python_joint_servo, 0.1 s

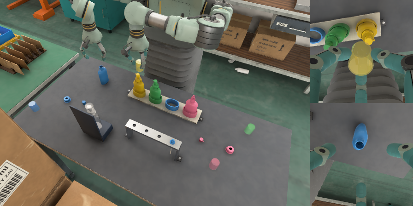R joints 113 63 -107 126 -113 105 -49, 384 -301 204, 0 0 -100, -21 -98 0, 82, tips 0 -49 146, 42 25 146, -43 24 146. L joints 106 8 -90 105 -108 107 -7, 388 -47 248, -1 1 -100, 34 -94 -1, 33, tips 0 24 147, 22 -13 147, -21 -13 147. Torso joints 409. Base. Camera 1011 325 861, -56 -26 -79, -43 90 1
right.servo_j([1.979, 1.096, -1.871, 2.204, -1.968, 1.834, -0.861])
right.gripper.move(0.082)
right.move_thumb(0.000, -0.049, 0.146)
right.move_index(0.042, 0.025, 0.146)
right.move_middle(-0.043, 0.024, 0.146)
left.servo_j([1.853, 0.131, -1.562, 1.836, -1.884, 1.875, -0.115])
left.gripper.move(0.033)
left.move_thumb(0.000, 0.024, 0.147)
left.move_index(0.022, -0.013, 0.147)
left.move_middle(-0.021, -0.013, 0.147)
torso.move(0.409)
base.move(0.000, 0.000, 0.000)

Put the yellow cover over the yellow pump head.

right.servo_j([1.979, 1.094, -1.870, 2.204, -1.967, 1.834, -0.859])
right.gripper.move(0.083)
right.move_index(0.043, 0.025, 0.146)
left.servo_j([1.826, 0.092, -1.576, 1.823, -1.910, 1.850, -0.080])
left.gripper.move(0.019)
left.move_thumb(0.000, 0.022, 0.146)
left.move_index(0.019, -0.011, 0.146)
left.move_middle(-0.018, -0.011, 0.146)
